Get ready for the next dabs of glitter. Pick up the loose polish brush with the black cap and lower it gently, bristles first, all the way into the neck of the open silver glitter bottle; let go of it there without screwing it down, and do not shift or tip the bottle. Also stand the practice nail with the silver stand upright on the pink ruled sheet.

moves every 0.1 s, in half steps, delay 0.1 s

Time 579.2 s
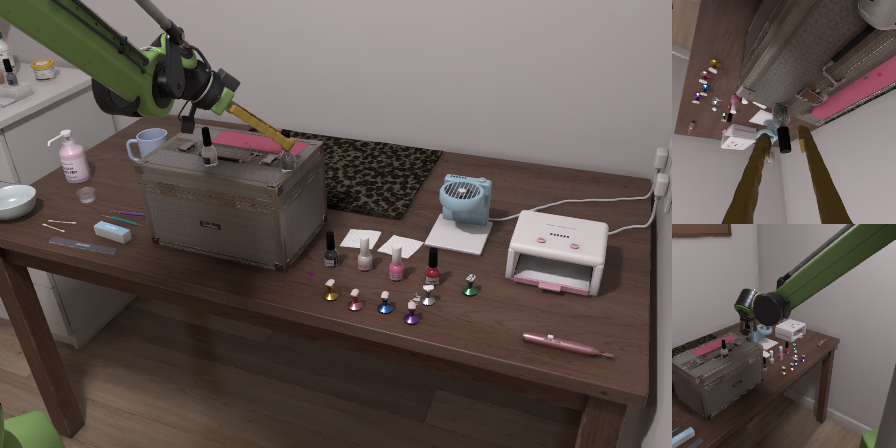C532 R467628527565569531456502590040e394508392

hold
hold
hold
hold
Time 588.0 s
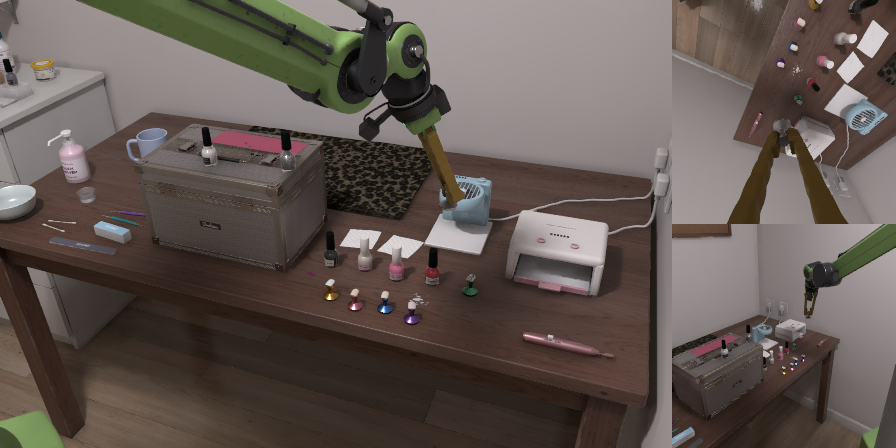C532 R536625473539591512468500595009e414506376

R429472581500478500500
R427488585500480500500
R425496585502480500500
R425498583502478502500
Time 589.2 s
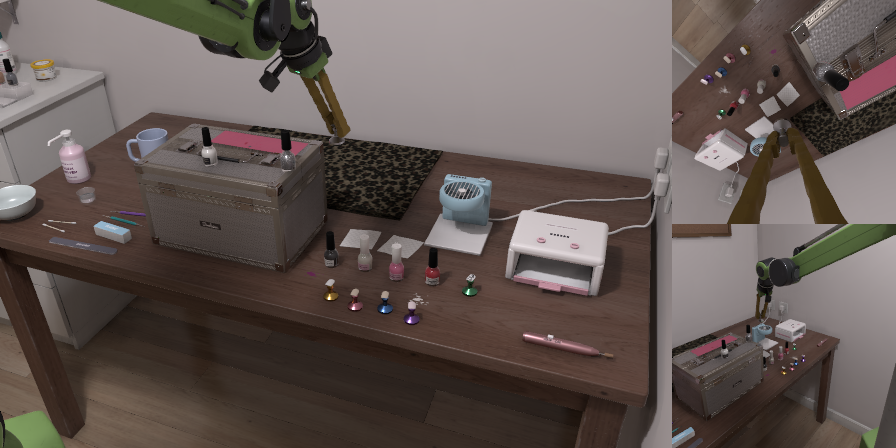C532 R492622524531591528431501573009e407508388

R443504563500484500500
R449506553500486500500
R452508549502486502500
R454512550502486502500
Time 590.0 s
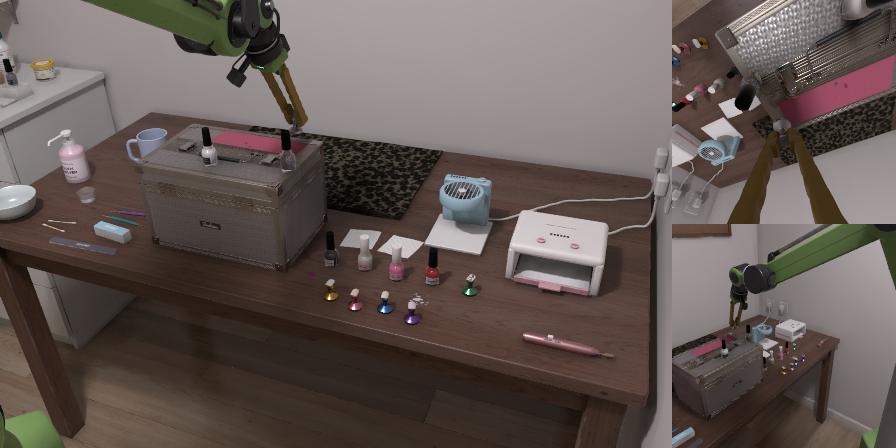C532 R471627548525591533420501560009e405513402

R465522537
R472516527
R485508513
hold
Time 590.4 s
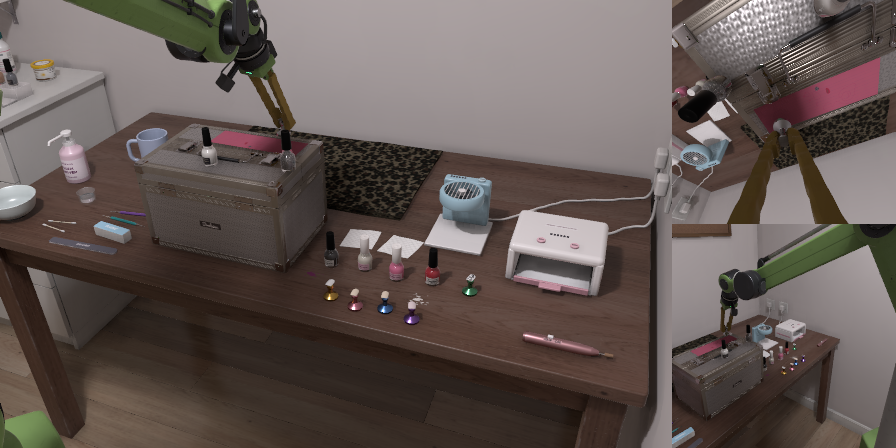C532 R465632555525591533419501559009e404517408

hold
hold
R494512499502500500500
R492526499
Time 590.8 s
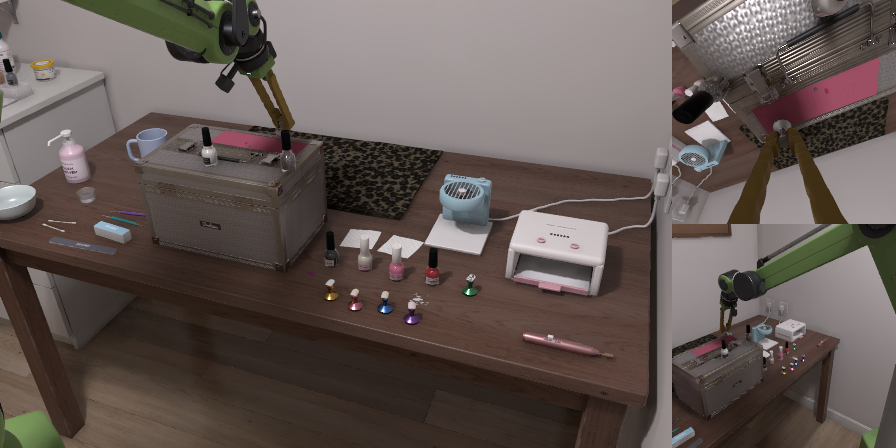C532 R465633555525591533419500559009e404517409

R492530501502500500500
R496524500
R498514498
R498506498
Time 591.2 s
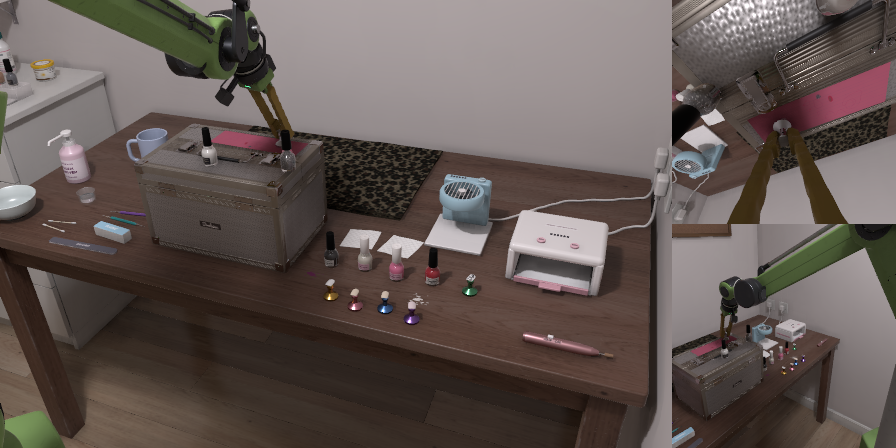C532 R464638555525591534419500559009e405518411

hold
hold
R498500500500500500532
hold
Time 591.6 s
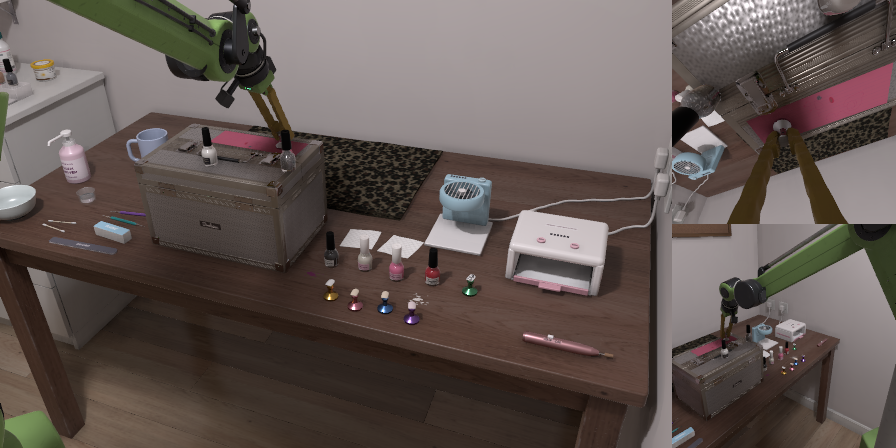C532 R464639555524591534419500559009e405518411

hold
hold
hold
hold
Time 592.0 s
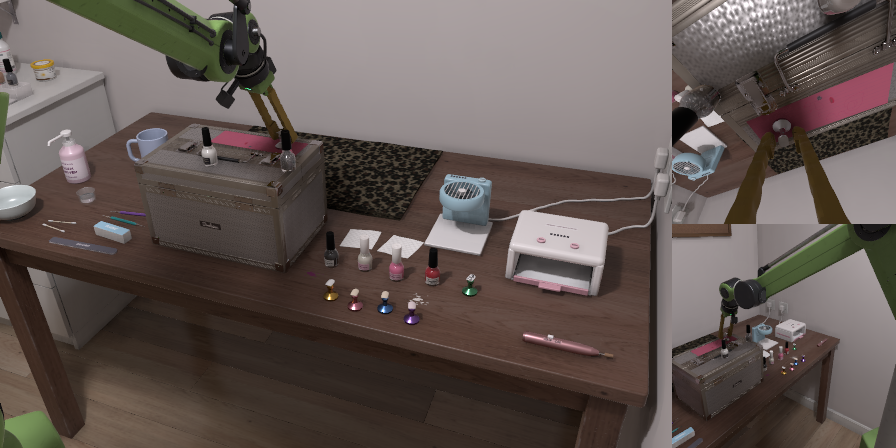C532 R464639555524591534419500559031e405519411

hold
hold
R496494498
R493478493
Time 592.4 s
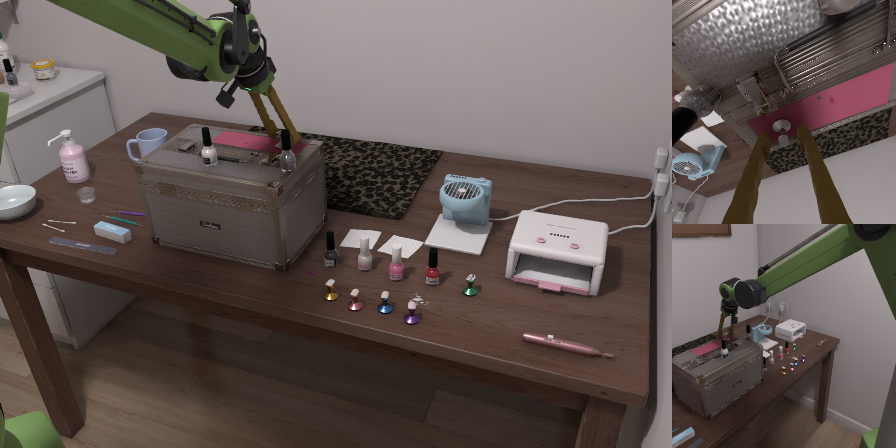C532 R464639555524591534419500559041e405519411

R489460487
R486440481
R484432481
R482428480
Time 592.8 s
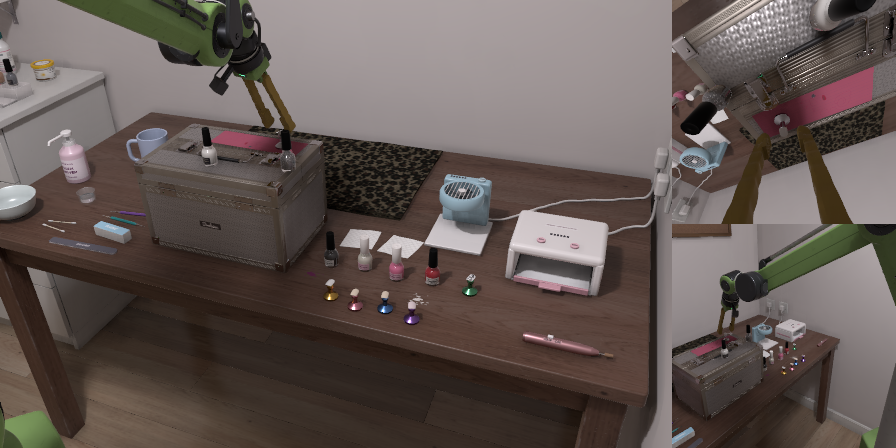C532 R462630552524591534419500559041e403515406

R482434482
R487448485
R491462489
R493480495
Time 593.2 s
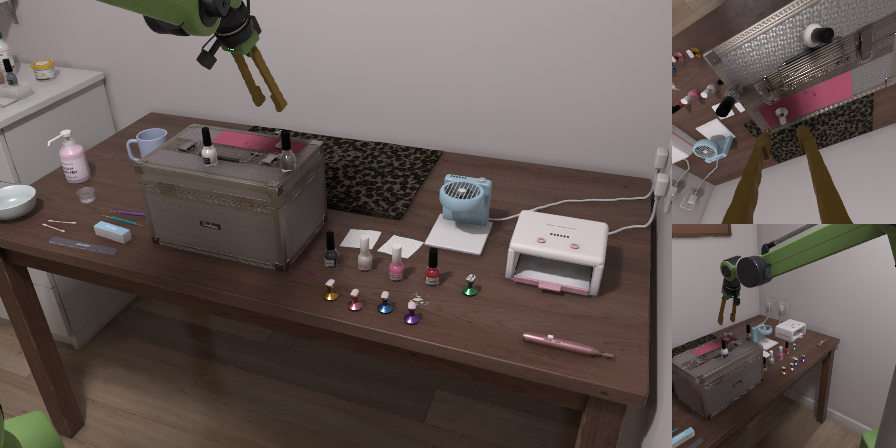C532 R459617549524591534419500559041e400511398

hold
hold
hold
R498498498
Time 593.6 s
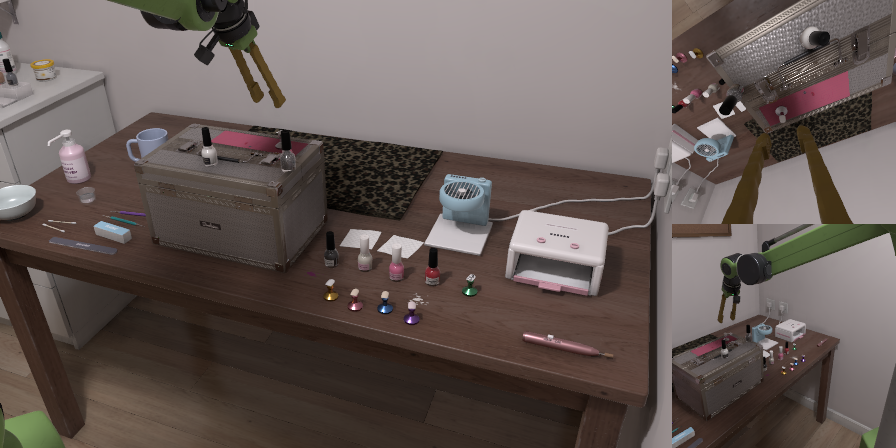C532 R459616548524591534419500559041e400510397

hold
hold
hold
hold
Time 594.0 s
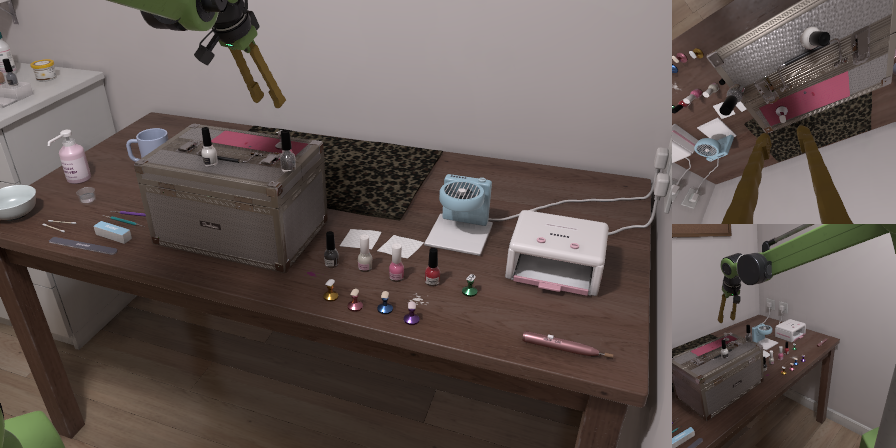C532 R459616548524591534419500559041e400510397

hold
hold
hold
hold
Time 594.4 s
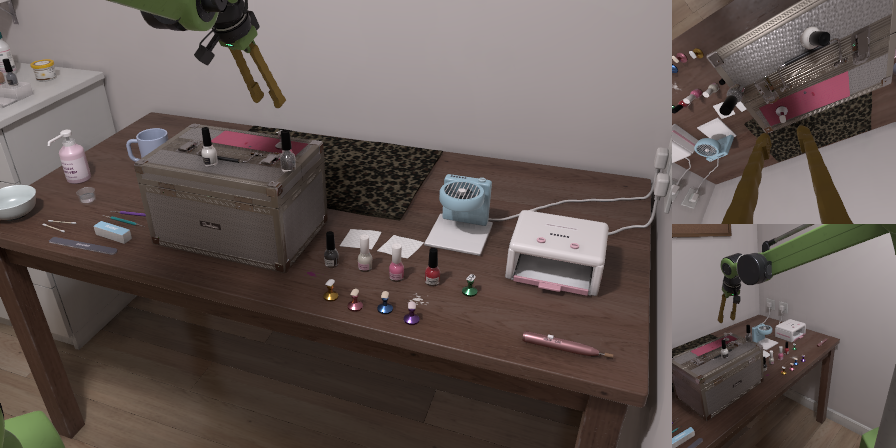C532 R459616548524591534419500559041e400510397

hold
hold
hold
hold
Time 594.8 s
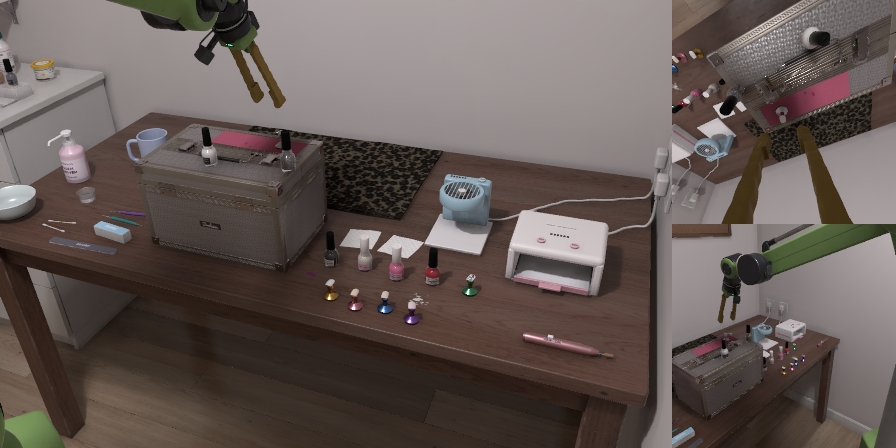C532 R459616548524591534419500559041e400510397

done
